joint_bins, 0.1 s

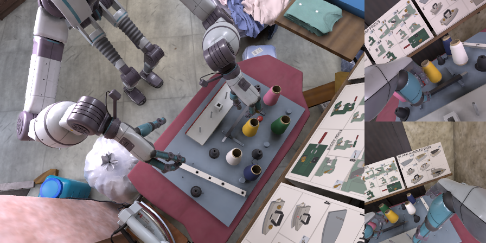R joints 76 56 -12 116 62 -73 74, 779 -312 1026, 30 66 -69, 91 -41 0, 119, tips 21 -14 152, 30 130 154, 6 130 154. L joints 89 12 -41 99 12 -98 45, 866 -11 872, 16 0 -99, -98 -8 -16, 22, tips 21 -37 153, 33 -79 155, 9 -79 154. Torso joints 277. Base. Camera 978 -395 1736, -28 20 -94, 74 67 -8

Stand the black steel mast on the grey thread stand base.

128 128 128 128 128 128 128 255 128 128 128 128 128 128 128 128 128 125 129 127 128 127 131 128 48 128 128 128 128 128 128 128 128 128 128 128 128 128
